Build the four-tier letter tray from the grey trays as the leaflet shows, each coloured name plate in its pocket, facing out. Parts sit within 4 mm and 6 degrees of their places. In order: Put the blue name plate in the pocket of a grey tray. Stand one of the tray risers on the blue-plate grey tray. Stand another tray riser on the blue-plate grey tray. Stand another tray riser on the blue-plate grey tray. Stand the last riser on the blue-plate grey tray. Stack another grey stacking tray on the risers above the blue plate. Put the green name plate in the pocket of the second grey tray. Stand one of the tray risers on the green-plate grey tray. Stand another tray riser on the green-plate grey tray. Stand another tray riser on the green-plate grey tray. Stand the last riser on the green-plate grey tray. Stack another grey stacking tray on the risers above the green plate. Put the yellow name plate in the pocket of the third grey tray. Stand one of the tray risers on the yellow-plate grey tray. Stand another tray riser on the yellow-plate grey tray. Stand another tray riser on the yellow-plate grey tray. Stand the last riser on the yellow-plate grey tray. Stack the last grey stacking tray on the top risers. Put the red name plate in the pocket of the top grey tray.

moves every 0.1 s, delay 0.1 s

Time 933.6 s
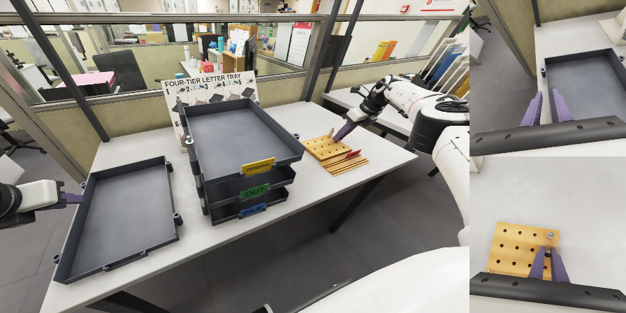C541 R617606402488595528592500539014e598538313 L388596313477581554592500539028e371524211 E479541

R500499500
R500493500
R498486500
R489483499
R478482497
R465477495e521476482
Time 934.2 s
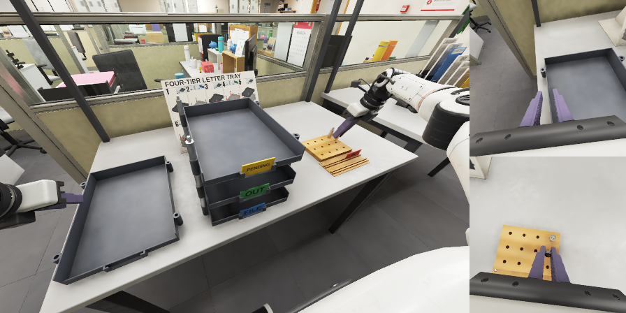C541 R614600402488595528592500539014e601535311 L388596313477581554592500539028e371524211 E479541

R455471493e515476485
R449469492
R448469492
R448468492
R448468493
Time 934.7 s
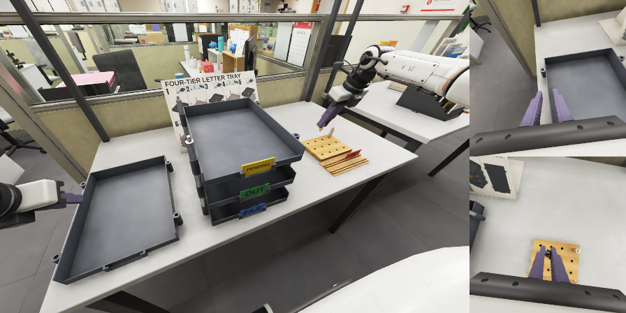C541 R588584398489595529592499539014e608523305 L388596313477581554592500539028e371523211 E479541

R448469493
R449469493
R449469493
R448468492e477480508
R449468492e474478507
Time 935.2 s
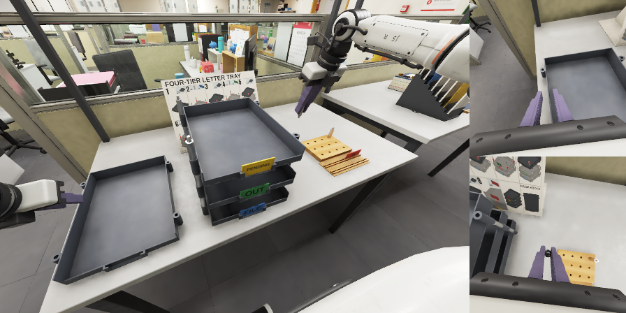C541 R560566394488595529592500539014e601515307 L388596313477581554592500539028e371523211 E479541

R449469493
R449469493
R451469494
R456472494
R464478495
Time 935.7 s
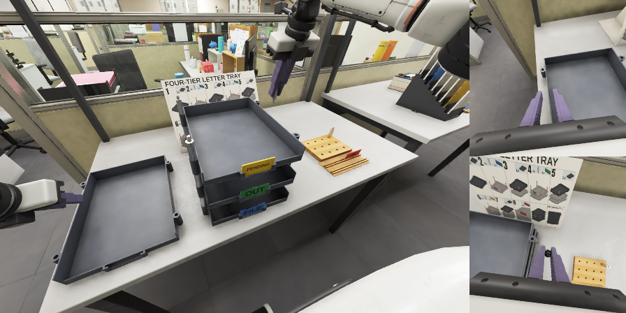C541 R532549390488595528592500539014e584504311 L388596313477581554592500539028e371523211 E479541

R475489497
R484500498
R492508499
R497511500
hold
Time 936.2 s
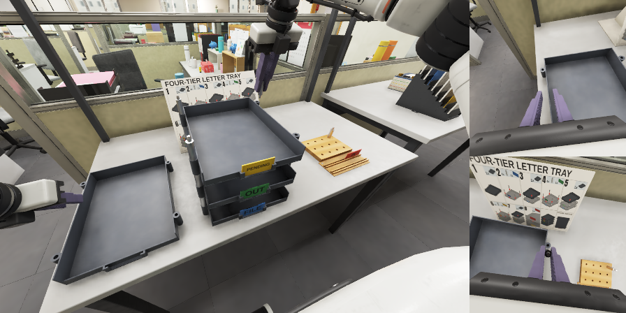C541 R522547389488595528592500539014e575501312 L388596313477581554592500539028e371523211 E479541

R501503500
hold
R500500500
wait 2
R498501506
R496502511
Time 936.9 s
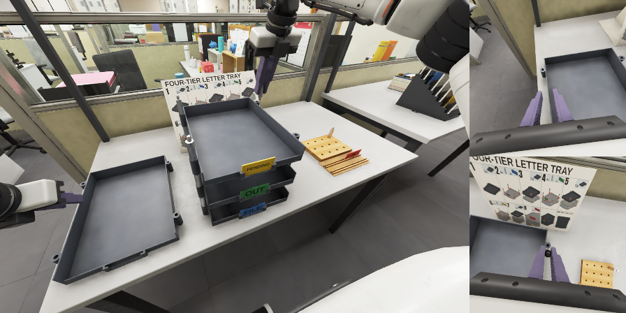C541 R522548389488595528592500539014e576502313 L388596313477581554592500539028e371523211 E479541

R495504510
R497505507
R499507503
R500508501
R501509500
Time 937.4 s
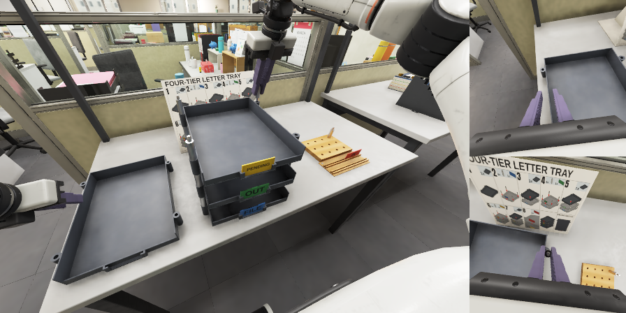C541 R520551393488595528592500539014e571504315 L388596313477581554592500539028e371523211 E479541

R501510500
R500506500
hold
hold
R500500500
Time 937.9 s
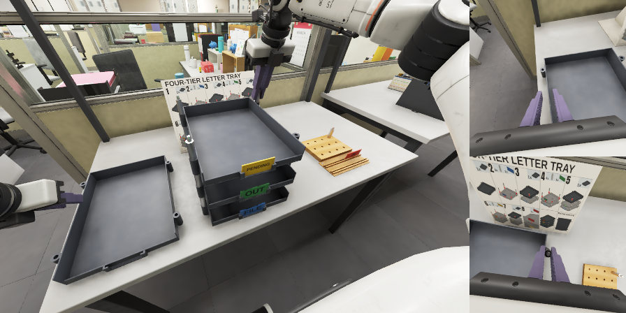C541 R520554393488595528592500539014e573505315 L388596313477581554592500539028e371523211 E479541

hold
hold
R500500500500500500514
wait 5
R502497496
R505491489
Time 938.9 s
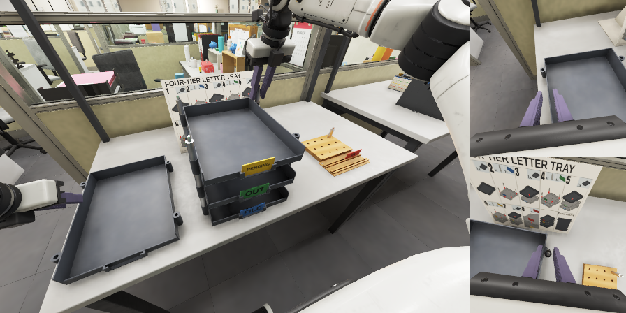C541 R520554393488595528592500539028e573505315 L388596313477581554592500539028e371523211 E479541

R509487484e517490491
R513488484e520490489
R521497491501500501500
R533510503502500501500
R544520512502500501500
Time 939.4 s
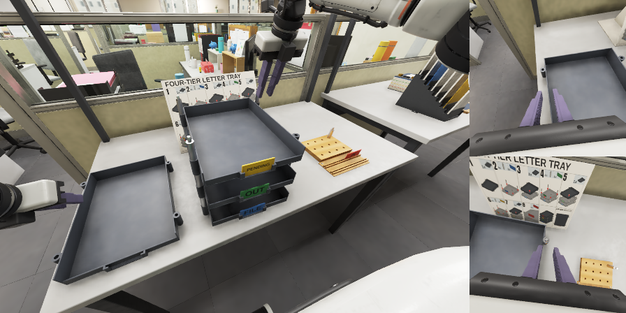C541 R527550387488595530592500539028e583502311 L388596313477581554592500539028e371524212 E479541

R551526516502500502500
R554528517503500502500
R556528517504500501500
R556527517504500501500
R556528517504500501500
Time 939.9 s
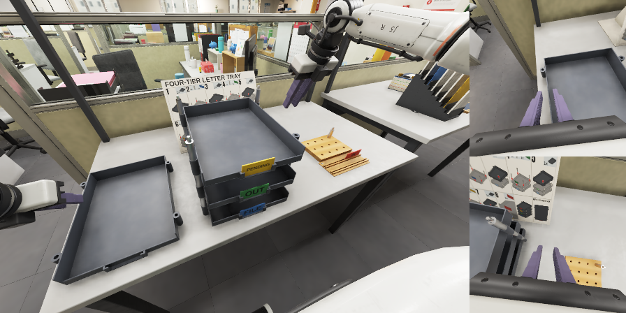C541 R555563395485592535592500539028e601513306 L388596313477581554592500539028e371524211 E479541

R556527517504500502500e519517491
R555527517504500502500e514515493
R555527517504500501500
R556528518504500501500
R555527517505501501500
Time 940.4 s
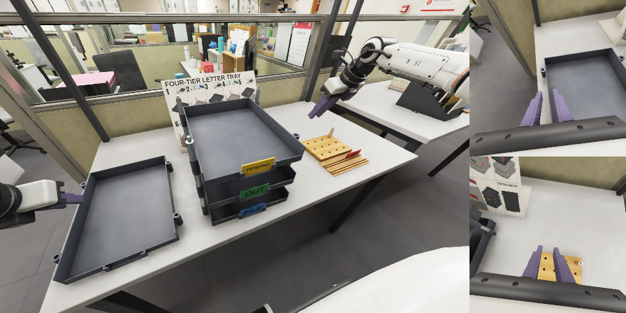C541 R585579404482589541592501540028e610523303 L388596313477581554592500539028e371524211 E479541

R553526516505501501500
R544525514
R531527511502500500500
R517529507502500500500
R507530503
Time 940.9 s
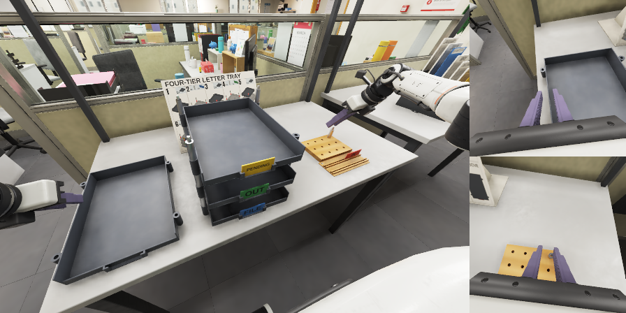C541 R611594412480586546592501539028e605533308 L388596313477581554592500539028e371524211 E479541

R501526501
R500518501
R500510500
hold
hold
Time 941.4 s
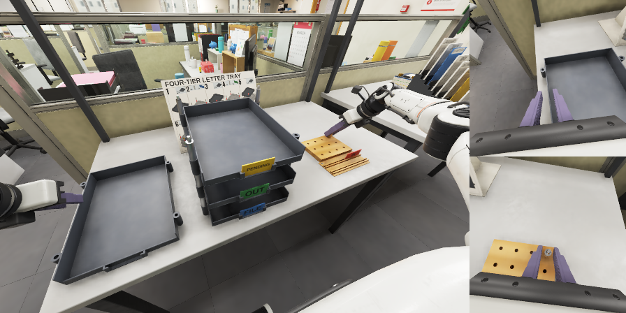C541 R613606413480586547592500539028e603540310 L388596313477581554592500539028e371524211 E479541

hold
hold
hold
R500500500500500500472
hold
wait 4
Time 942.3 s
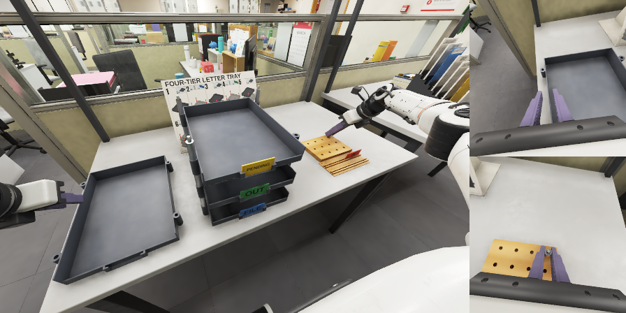C541 R613606413480586547592500539015e604540310 L388596313477581554592500539028e371524211 E479541

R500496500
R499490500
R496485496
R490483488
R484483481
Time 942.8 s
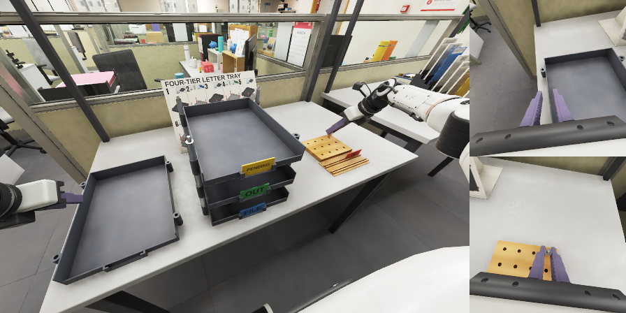C541 R612601411480586547592500539014e606537308 L388596313477581554592500539028e371524211 E479541

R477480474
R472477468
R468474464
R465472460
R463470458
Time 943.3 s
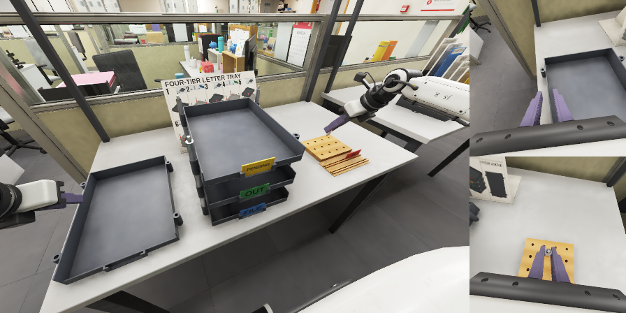C541 R597588395481585548592499538015e623533290 L388596313477581554592500539028e371524211 E479541

R462469457
R462469457
R462470457
R462470457
R463470457
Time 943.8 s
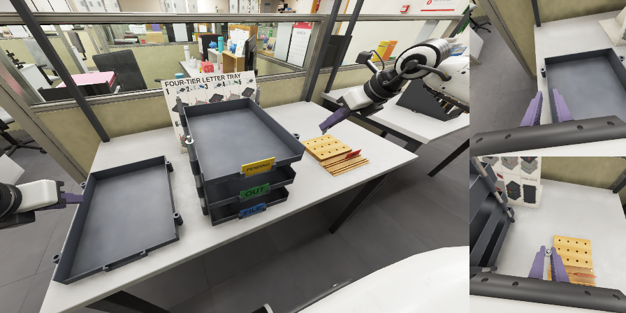C541 R577571372480585549592499538014e629536279 L388596313477581554592500539028e371524211 E479541

R462470457
R462470457
R462469458
R462469458e491478513
R465471460e489472513
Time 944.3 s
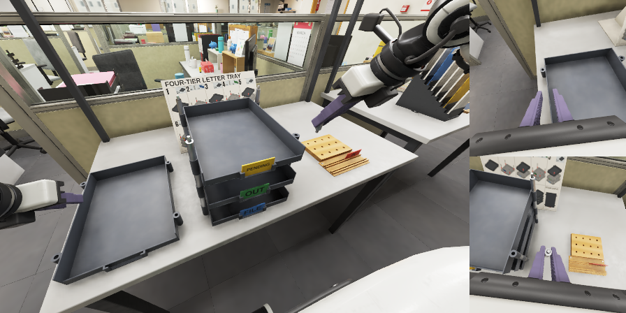C541 R557554348480585549592500538014e628533281 L388596313477581554592500539028e371523211 E479541

R469474464
R476484472
R483494481
R490503489
R495510495
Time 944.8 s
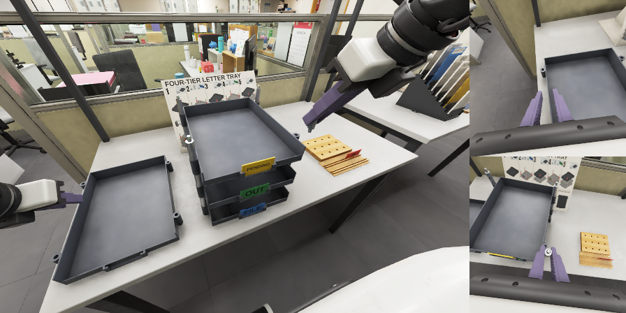C541 R544545333480585548592500539014e623521286 L388596313477581554592500539028e371523211 E479541

R499510498
hold
hold
hold
hold
R496500508 L500509500
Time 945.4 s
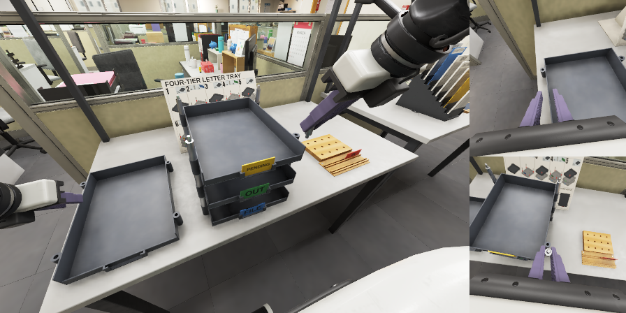C541 R543548332480586547592500539014e624522286 L388596313477581554592500539028e371523211 E479541

R493500515 L500519500
R493500516 L500525500
R495501513 L501525500
R496504509 L501520500
R497505506 L500513500e499511502
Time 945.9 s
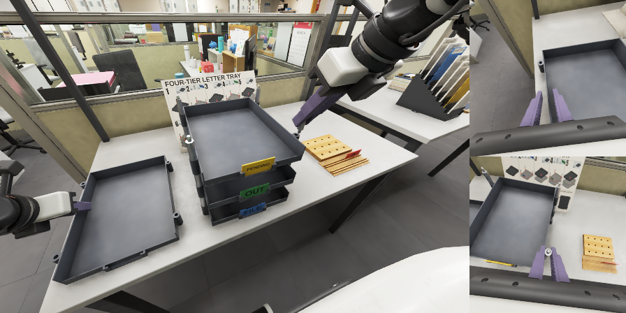C541 R540549339480586547592500539014e621520289 L388607313477581554592500539028e371527214 E479541

R499506502 L500506500
R500508500
R500510500
R500510500
R500506499
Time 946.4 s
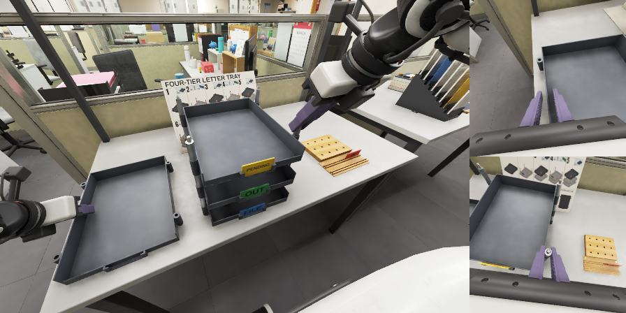C541 R540553340480586547592500539014e621521289 L388610313477581554592500539028e370530214 E479541

hold
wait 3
R500501500500500500514 L500500500500500500472
hold
hold
hold
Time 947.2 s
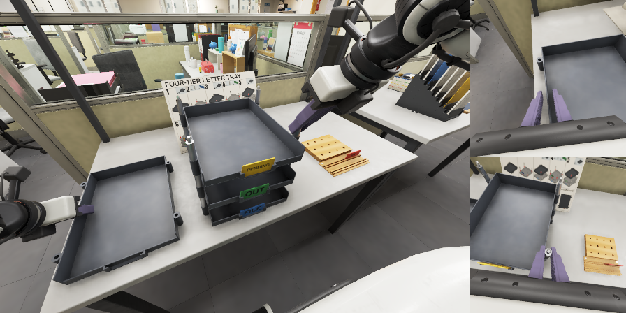C541 R540554340480585548592500539014e622522289 L388610313477581554592500539015e370530214 E479541

hold
hold
R501498498 L500496500
R502495495 L500489500
R504491490 L501478501
R506488485 L504466502
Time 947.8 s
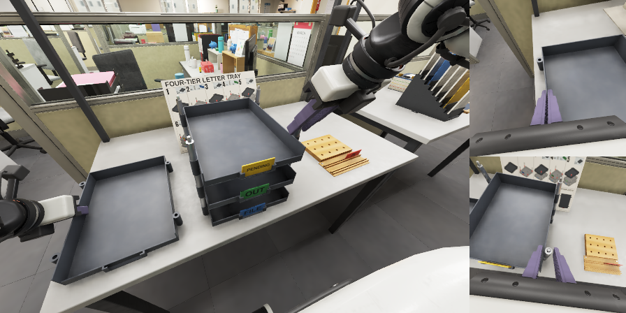C541 R540553339480586548592500539028e622522289 L388608313476581553592502539003e371530214 E479541

R507490485499499500500 L505458502501500498500
R505497488499498499500 L505454502e502486494
R504504493499497499500 L505454503501500498500e502484494
R503508497499496499500 L505455503e503485497
R508511501499493498500 L505454503e502486496
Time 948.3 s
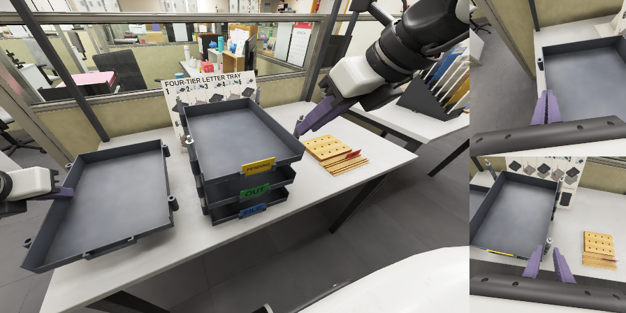C541 R543550332479586546591500541028e624523286 L390586314477581553592501538003e371522212 E479541

R516511506499491496500 L505454502502500499500e504486499
R526510511498489495500 L506454503e504485500
R534509515498486495500 L506455503e505484502
R539508517498485495500 L508455504501500498500e507482504
R541507518498484494500 L511455505
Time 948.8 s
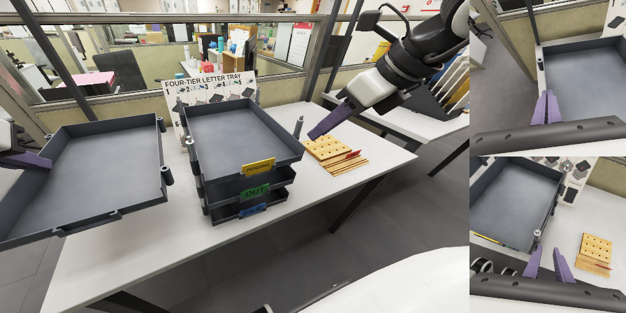C541 R554556337477589540581495558028e629532280 L393562315477581554593501538003e374514212 E479541

R541507518498484494500 L513456506
R541506518498485494500 L516458507501500499500
R541505517498485494500 L521461509
R541504518499485494500 L527465512
R541505518499485493500 L532471514502501498500
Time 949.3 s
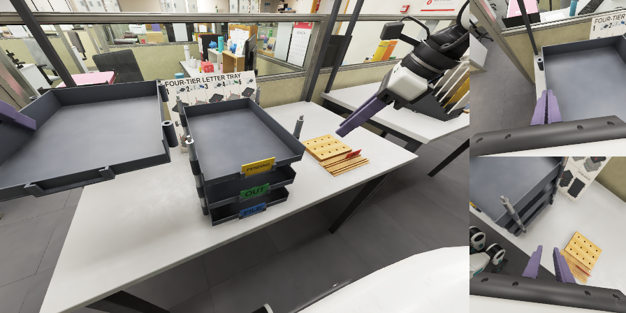C541 R577559347476593528559492580028e631537276 L401538319478581554593500537003e380502219 E479541

R541506518499485493500 L536478515e519481519
R540507519498484493500 L539486517e522482521
R541509520498483493500 L541493518e522486524
R540512520498483493500 L542497518e522489524
R537515520498483493500 L542499517501501498500e523491523
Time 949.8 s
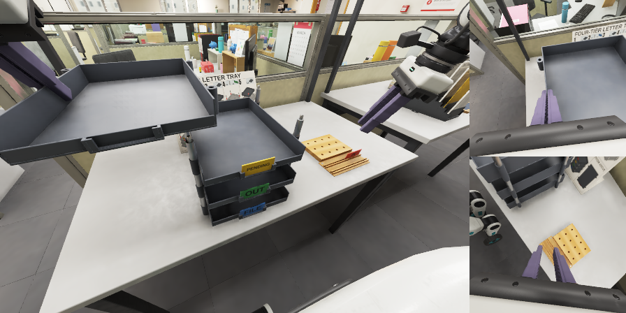C541 R599563357479596517531490594028e629534280 L421528328478581555593500537003e392492232 E479541

R535519522498482492500e488486518 L542499517e525492523
R533524523498480492500e486485520 L543499518e528493523
R529527522499480492500 L548499520501501498500e533494525
R524532521498480491500 L555499523e540496528
R518534521498481492500 L555499524e543498527
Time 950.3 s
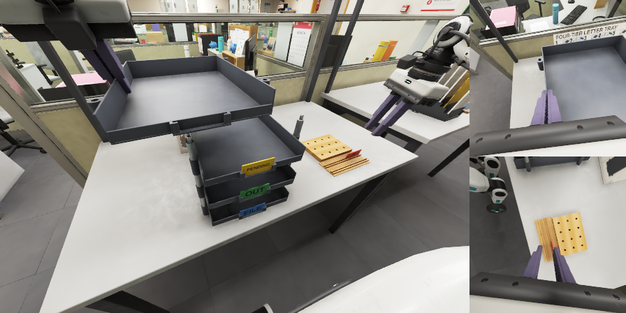C541 R618575368487599506495493600028e621527291 L445528338479581555593499537003e409487247 E479541

R512535519499483493500 L550499522e540502522
R506531515499486494500 L538502516502502498500e529504515
R502525511499489495500 L523508509e514504509
R499518507500492496500 L510512505e502504505
R499512505500495498500 L503513502e496504503
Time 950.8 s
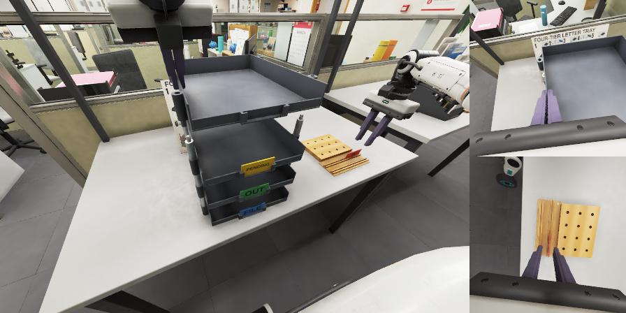C541 R624593377497600500465499594028e610528303 L469530348480581555594499535003e429487258 E479541

R500507503500498499500 L501510500e495503501
hold
hold
L500498499501500497500
hold
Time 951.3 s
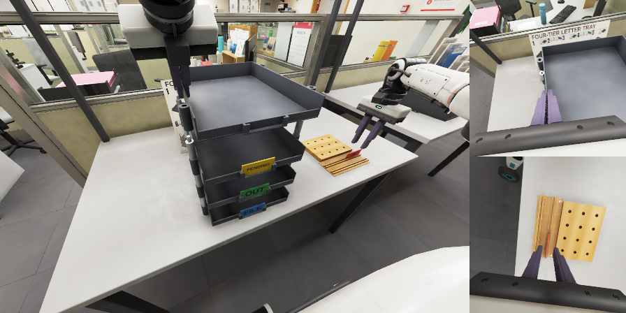C541 R624596378500600500461500592028e609529305 L470535349480581556594499535003e429489259 E479541

hold
hold
hold
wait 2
R500508499500499500500 L499500498
R500515499 L498502497
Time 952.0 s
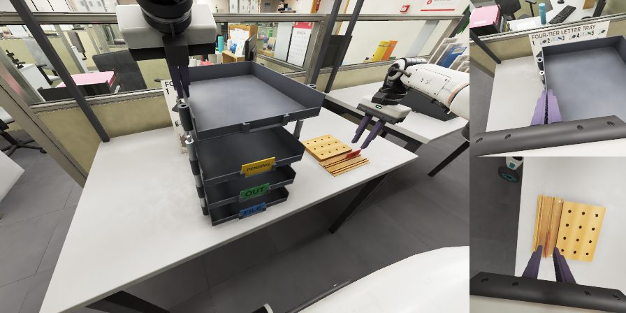C541 R624597379500600500461500592028e609529305 L469535348481581556594498535003e428489259 E479541

R500519499 L499503498
R500519499 L500504499
R501515500 L500505500
R501510500 L500504500
R500505500 L500503500
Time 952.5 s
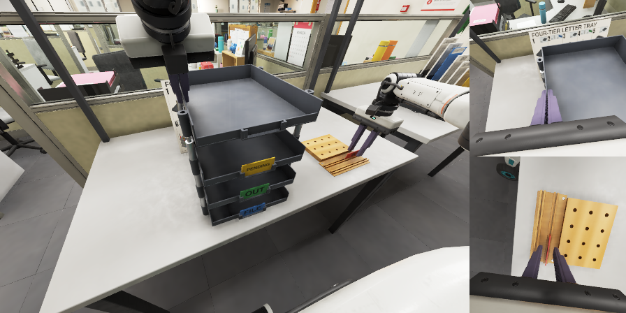C541 R624606378500600500460500592028e610533305 L469538348481581556594498535003e426489259 E479541

L500503500
L500503499
L500503499
L501503500
L501503500
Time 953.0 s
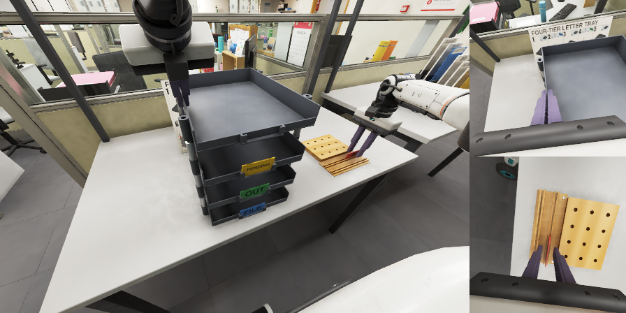C541 R624607378500600500460500592028e610533305 L469540348481581556594498535003e426490259 E479541

hold
hold
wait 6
L501499500
L501500500500500499500
L501501500500500500500
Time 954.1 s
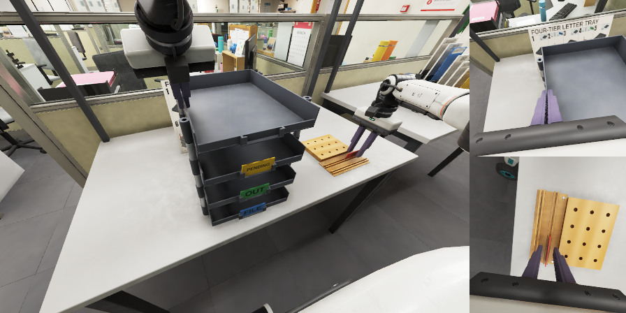C541 R624607378500600500460500592028e610533304 L469541348481581556594498535003e426490259 E479541

R500500500500500500472 L500502500500500501525
L500500500500500501500
hold
hold
hold
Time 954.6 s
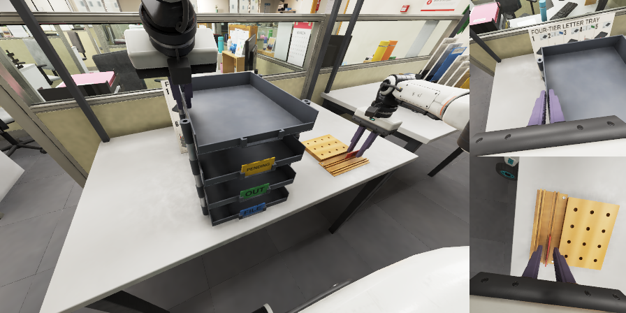C541 R624607378500600500460500592028e610533305 L469542348479581555594500535020e427490260 E479541

hold
hold
hold
R500499500
R500492500 L501499499
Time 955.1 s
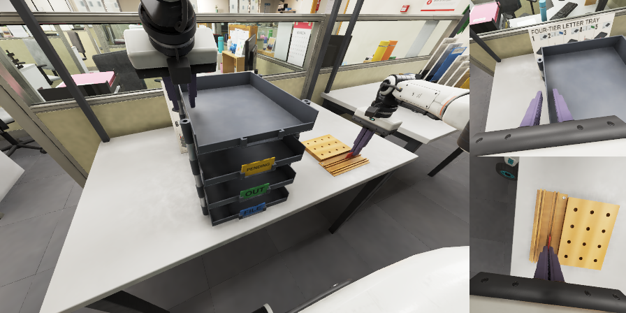C541 R624607378500600500460500592002e610533305 L469542348480581555594500535028e427490260 E479541

R498484499 L501497498
R492473496 L501493497
R487463491500500499500 L501490495
R481453488 L502486494
R477446486500500499500 L503484493
